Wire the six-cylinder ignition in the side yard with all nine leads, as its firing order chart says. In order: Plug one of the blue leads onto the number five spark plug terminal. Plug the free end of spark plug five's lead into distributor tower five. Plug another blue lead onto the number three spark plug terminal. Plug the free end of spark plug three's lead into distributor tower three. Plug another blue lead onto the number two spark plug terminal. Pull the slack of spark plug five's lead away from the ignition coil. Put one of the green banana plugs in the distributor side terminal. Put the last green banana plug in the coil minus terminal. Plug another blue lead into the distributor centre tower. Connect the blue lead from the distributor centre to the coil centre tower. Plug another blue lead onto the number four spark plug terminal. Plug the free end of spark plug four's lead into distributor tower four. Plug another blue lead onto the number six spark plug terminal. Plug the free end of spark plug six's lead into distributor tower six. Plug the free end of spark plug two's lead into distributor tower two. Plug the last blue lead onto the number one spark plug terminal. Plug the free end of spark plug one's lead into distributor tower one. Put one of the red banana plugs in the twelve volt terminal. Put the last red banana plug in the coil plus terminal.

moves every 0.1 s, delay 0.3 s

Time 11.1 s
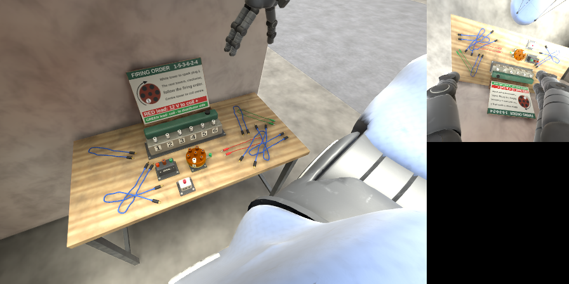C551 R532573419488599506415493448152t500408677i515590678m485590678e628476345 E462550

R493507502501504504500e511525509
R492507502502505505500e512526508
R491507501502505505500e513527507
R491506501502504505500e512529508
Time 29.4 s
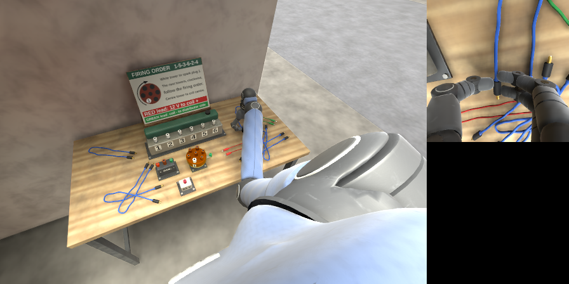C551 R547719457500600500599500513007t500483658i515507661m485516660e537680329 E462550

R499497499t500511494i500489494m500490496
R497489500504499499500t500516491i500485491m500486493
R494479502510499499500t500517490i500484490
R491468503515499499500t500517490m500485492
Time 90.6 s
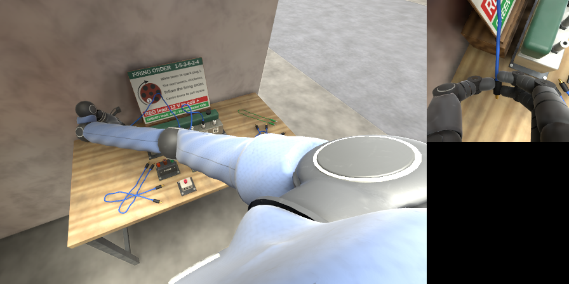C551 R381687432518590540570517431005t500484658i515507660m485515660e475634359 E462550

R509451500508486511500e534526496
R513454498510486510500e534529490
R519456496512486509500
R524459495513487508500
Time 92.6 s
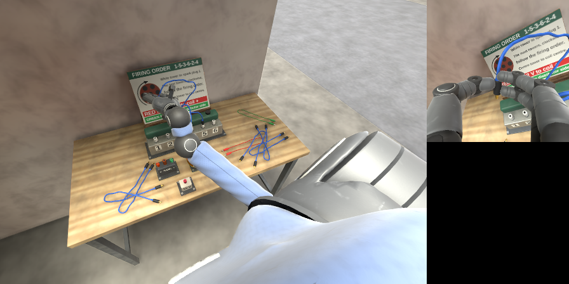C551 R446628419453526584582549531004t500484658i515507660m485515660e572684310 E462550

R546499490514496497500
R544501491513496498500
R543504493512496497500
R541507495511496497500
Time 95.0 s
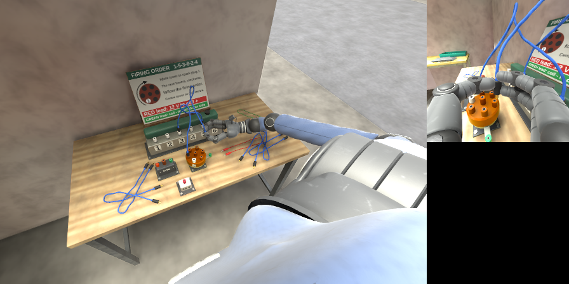C551 R487678410401506484484507598004t500484658i515506661m485515660e636627340 E462550

R464515486501497501500t500516491i500486492m500486493
R472514489t500517490i500486491m500485492
R483509493i500485491m500484492
R494502497t500516491i500486491m500485493
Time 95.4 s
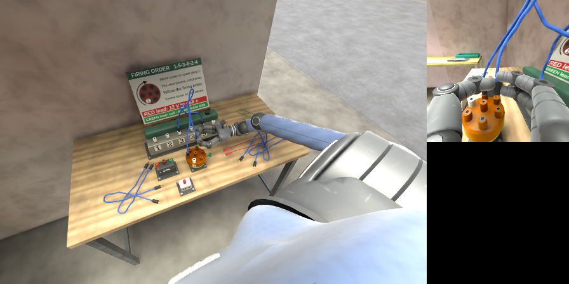C551 R474684405404500471471505596004t500484658i515506661m485515660e623636346 E462550

Rt500515491i500487491m500486493
Rt500513493i500489493m500488494
hold
hold
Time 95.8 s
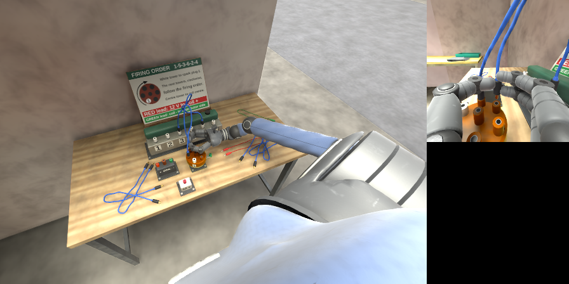C551 R468688403404500471471505596004t500484658i515506661m485515660e620639346 E462550

R499499498
R498499498
hold
hold
R500499499
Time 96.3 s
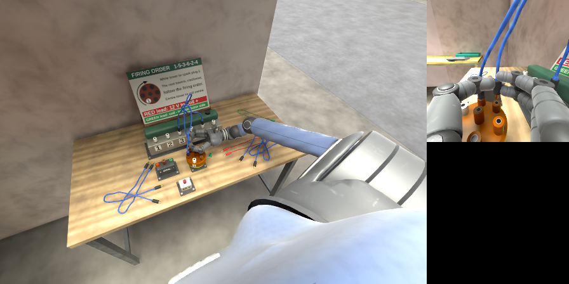C551 R468688403404500471471505596004t500484658i515506661m485515660e619639346 E462550

R500501497502500500500
R501502496503500500500
R501503497
R500504498
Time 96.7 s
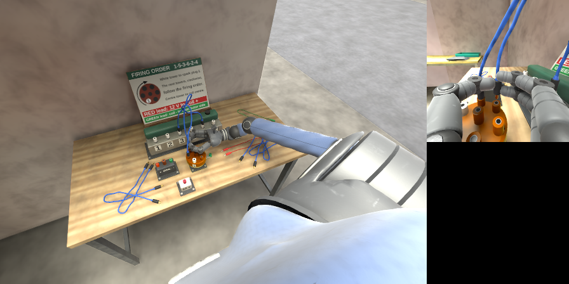C551 R467689403404501471471504596004t500484658i515506661m485515660e619639346 E462550

R499504498
R500503498
R499502498
R499501498
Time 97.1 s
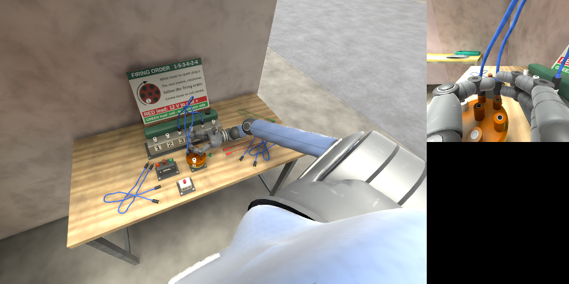C551 R468691403404501471471502596004t500484658i515506661m485515660e619639346 E462550

R499502498t500515492i500487492m500486493
R498503498t500516490i500486491m500485492
R499504497t500518489i500485490m500484491
R499503497
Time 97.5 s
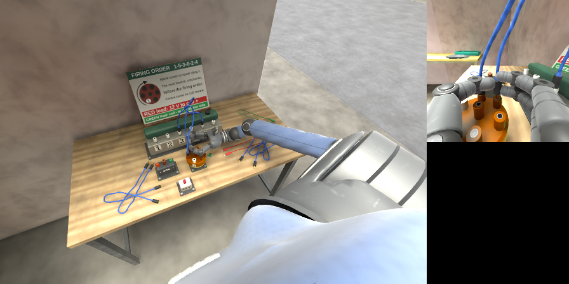C551 R467692403404501471471502596004t500484658i515506661m485515660e618640347 E462550

R499501497
Rm500484492
hold
hold
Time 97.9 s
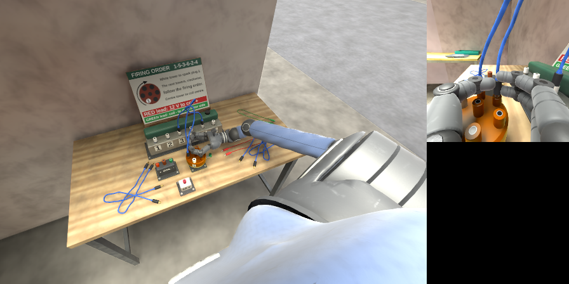C551 R467693403404501471471502596003t500485658i515506661m485515660e618640347 E462550

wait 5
R500503498
R499506498i500484489m500483491
R498508497
R498510497
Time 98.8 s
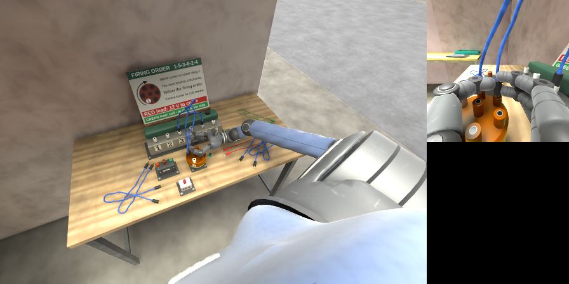C551 R467693403404501471471502596003t500485658i515506661m485515660e618640347 E462550

R499510497t500518489
R500509497
R500510497
R499510497
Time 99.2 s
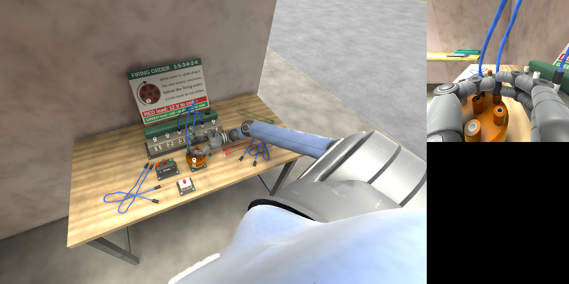C551 R467695403404501471471501596003t500485658i515505661m485515660e616641348 E462550

hold
hold
R499505497
R499500498
R499498498
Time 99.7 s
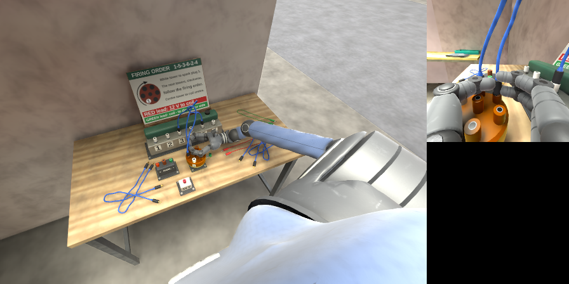C550 R467695404404501471471501596003t500485658i515505660m485515660e616641348 E462550

R499497498
hold
hold
R499499498t500515493i500489494m500486495
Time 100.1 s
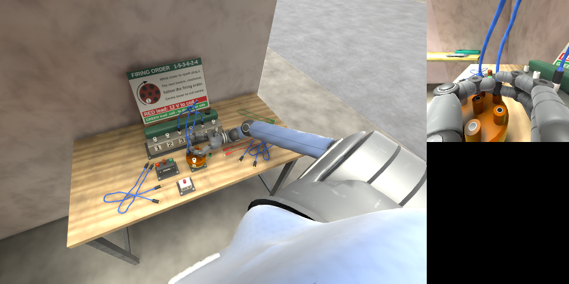C551 R467694403404501471471502596003t500485658i515505660m485515660e617640347 E462550

R499500498t500500506i500507506m500501506
Rt500480515i500529514m500522515
R499499498t500471515i500535515m500530515
R498497498t500468511i500540512m500530511
R501494498t500473506i500522504m500515504
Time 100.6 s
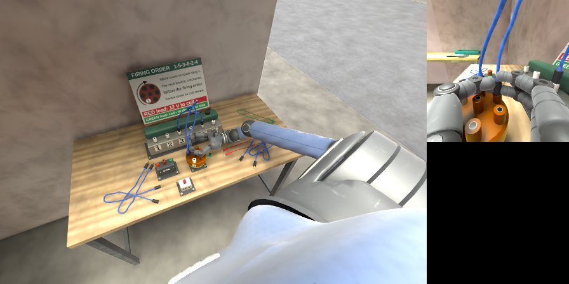C551 R468695403404501471471502596011t500482664i515511665m485519666e617640347 E462550

R505491497501500499500t500473504i500509501
R510487496501500498500t500476502i500500499
R516482498501500496500t500478500i500498500m500499500
R522480502502500493500t500486500
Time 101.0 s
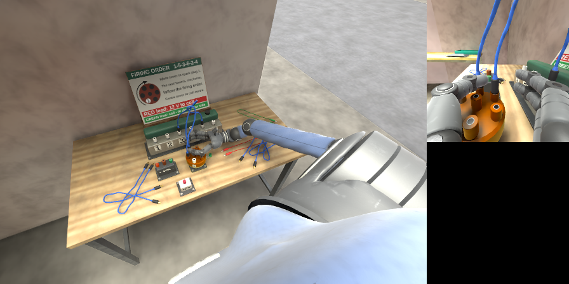C551 R470693404404502471471502596059t500466673i515547677m485546677e619638346 E462550

R528478508503500491500t500502501
R530478510504500489500t500507502e526457511
R530477510504500488500t500508502
R529478508504499488500
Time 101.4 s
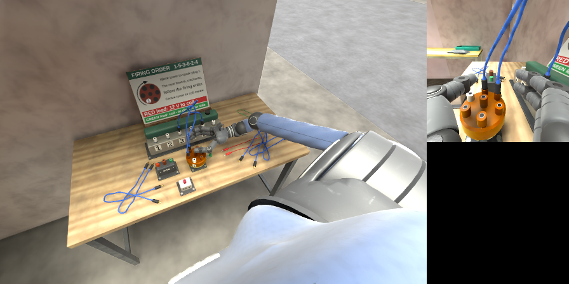C551 R481685407405515472471501596077t500447674i515545677m485546677e629628348 E462550

R523481505504499490500
R516486504503499492500
R509492502
hold
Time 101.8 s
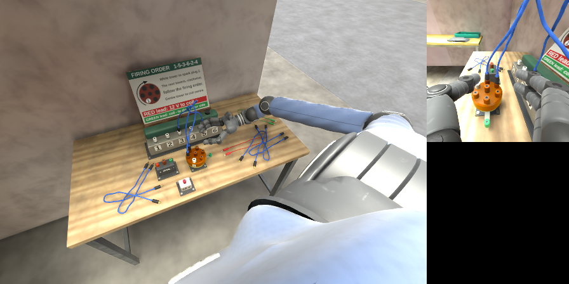C551 R492677410409532472471501596070t500453675i515545677m485546677e639608351 E462550

R500499498500500500500
hold
R500499496t500504495i500496494m500496494
R497500488503502502500t500509489i500488483m500488483e507494495
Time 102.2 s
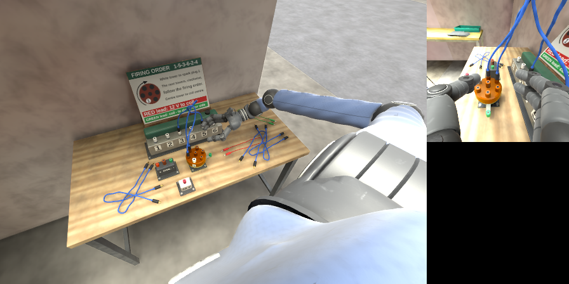C551 R493676411410534472471501596070t500453675i515545677m485546677e640604352 E462550

R495501479506504503500t500511484m500489484e514492488
R494501473507505504500t500511488i500490489m500490489e516497482
R493501472507506505500t500507493i500491497m500490497e515502480
R493502472507506505500i500494499m500494499e513506479
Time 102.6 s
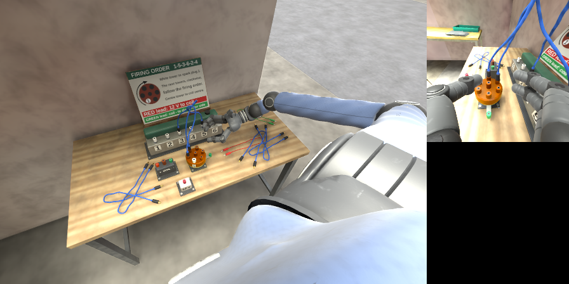C551 R492677406409533476473496596051t500461666i515534663m485535664e643601350 E462550

R492504468507506505500t500502500i500495500m500494500e513510475
R490504464508507506500t500504500i500496500m500496500e513514471
R489504460509508507500t500506500e513518467
R488505457509508507500t500504499i500499499m500499499e511524463
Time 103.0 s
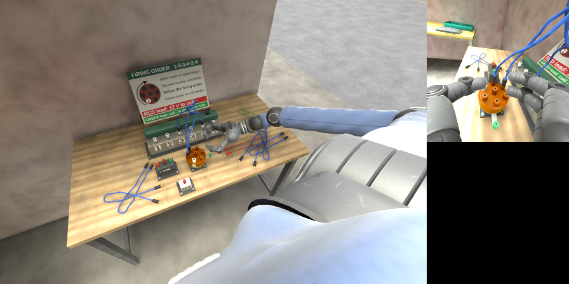C551 R488679392405528489484482597035t500469659i515527660m485526660e650603341 E462550

R487506455509508506500t500508497i500496498m500496498
R485507455509509506500t500500499i500499499m500498499
R484507455508508506500t500503498i500495498m500495498
R484507455507508506500t500497502i500501501m500501501
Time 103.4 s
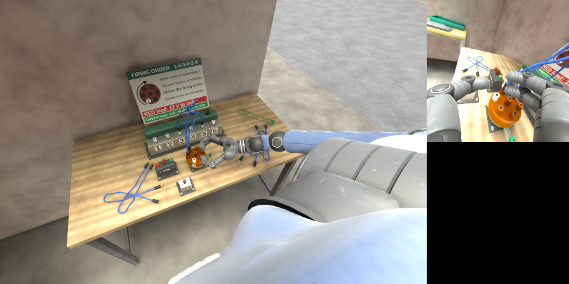C551 R483681377402521502496470595027t500474658i515524659m485524660e654612326 E462550

R484508455506508505500t500500502m500502501
R483509456505508504500t500499502
R481509456504507504500e491532454
R480510456502507503500e488531455
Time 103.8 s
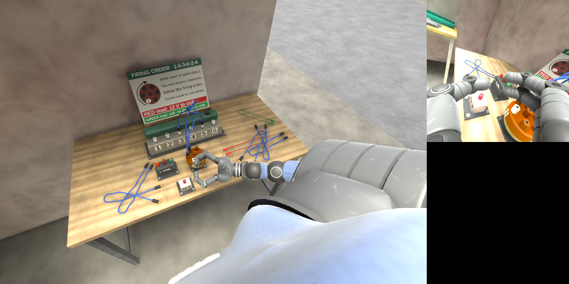C551 R476684358402511517511459591025t500475658i515522659m485522659e653629305 E462550

R479511456500507502500
R478511457498507501500
R475512459495507499500
R473514460492506497500
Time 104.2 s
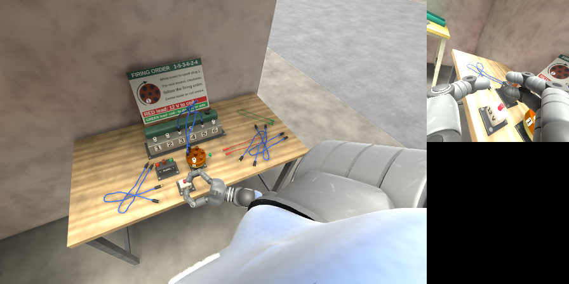C551 R467689340404506528523457587026t500475659i515523660m485523660e647644283 E462550

R471516464488507494500
R469517469483508490500
R468516478480508487500
R469516487481507483500
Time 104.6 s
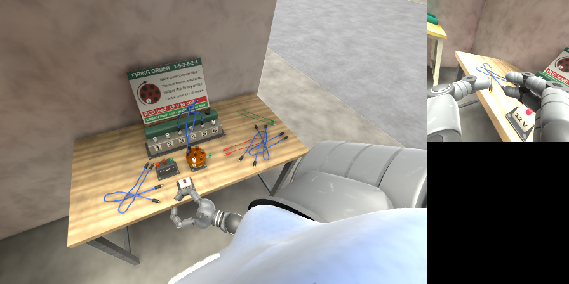C550 R456696323408514538532466589026t500475659i515523660m485523660e636657262 E462550

R471515495482506479500e454532492
R475513503484505477500e448534503
R478511509486504477500
R480511513487502476500
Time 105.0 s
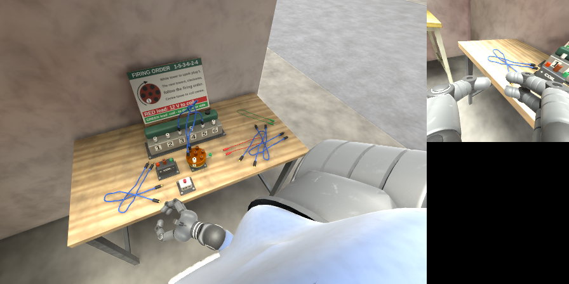C550 R443704318420546540537484592026t500475659i515523660m485523660e618670251 E462550

R482509516488501476500
R485507517490500478500
R488506517491500481500
R489506518491499481500
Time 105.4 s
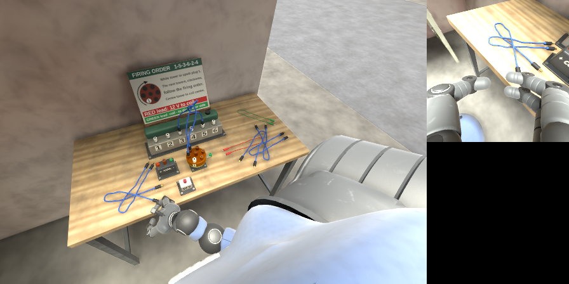C550 R435710323443576531537490593026t500475659i515523660m485523660e592685258 E462550

R488506519490498479500
R488506522490497477500
R489507526489496477500
R490506526489496479500
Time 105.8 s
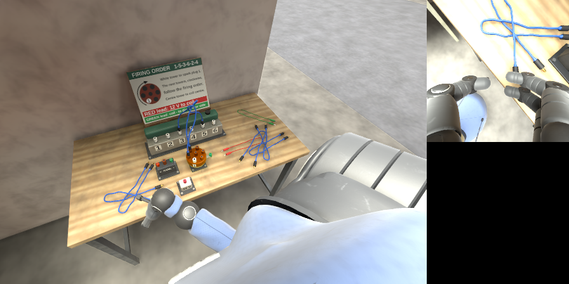C550 R430714332471594516532494595026t500475659i515523660m485523660e558693256 E462550

R492504521491496483500
R496502514495497489500
R499500505498499495500
hold
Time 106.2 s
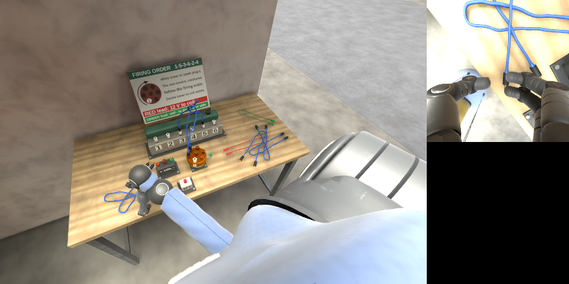C551 R428717341497600501525500597026t500475659i515523660m485523660e532694268 E462550

R500498499
hold
hold
hold
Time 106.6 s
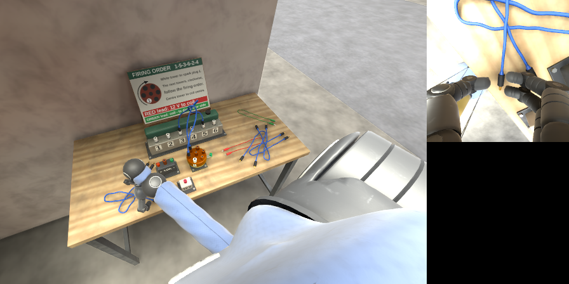C550 R427717342500600500525500597026t500475659i515523660m485523660e528694272 E462550

R499500500
hold
hold
R500497499501500501500t500498500i500502500m500502500
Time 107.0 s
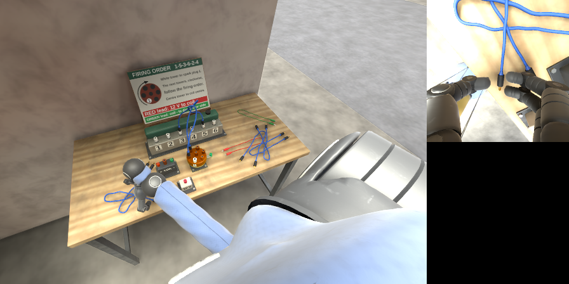C551 R427717343500600500525500597026t500475659i515523660m485523660e528694272 E462550

R500495498501500502500t500490500i500511500m500511500
R499492498501500503500t500486506i500519512m500519512
R498490498502500504500t500482515i500520517m500520517
R495490497502500504500t500486515
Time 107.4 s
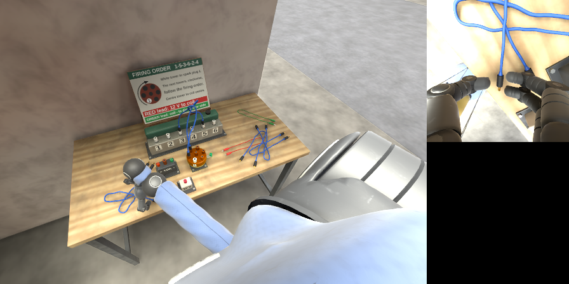C551 R427717343498600500525500597031t500473659i515526660m485526660e529694271 E462550

R492492496500500504500
R488495495498501504500
R486498494497501503500
R486501494497500502500
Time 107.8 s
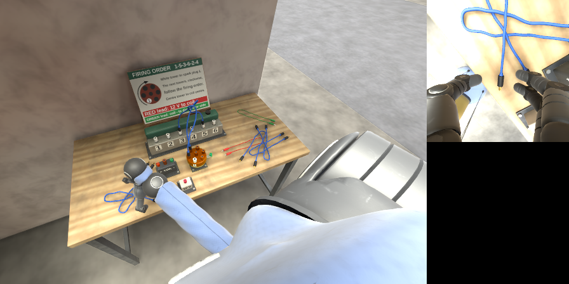C551 R424713342491600501525501597070t500453675i515546677m485546677e528694268 E462550

R488503496497500501500
R491505497497500499500
R495508497498500498500
R497508498498500498500
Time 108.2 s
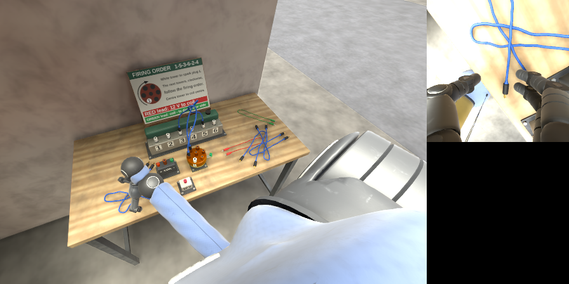C550 R419714341489599497526506596070t500453675i515546677m485546677e521693265 E462550

R499507499498500497500e497500508
R499505499498500497500e500500512
R500505499498499497500e500500511
R500504499e498499507
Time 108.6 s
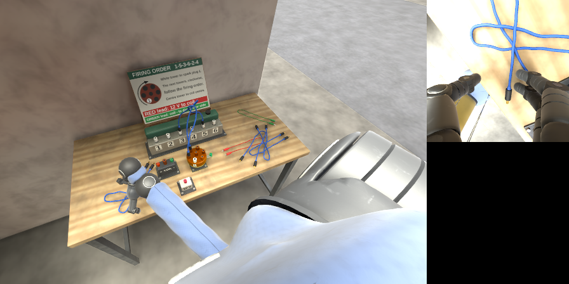C550 R418717340492599493526509596070t500453675i515546677m485546677e519693266 E462550

R500504499499500498500
R500502499499500498500
R499501498499500499500
R499500493
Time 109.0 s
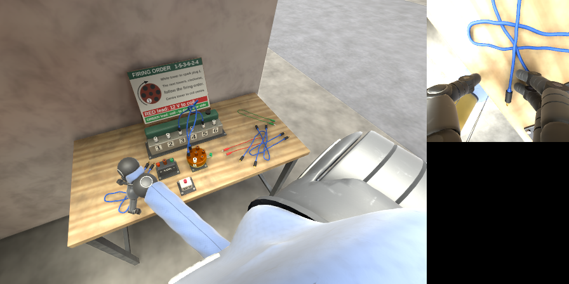C551 R418720340497599490526510596070t500453675i515546677m485546677e519693270 E462550

R500500488
R504500488i500499500
R507499491
R506492494502500504500
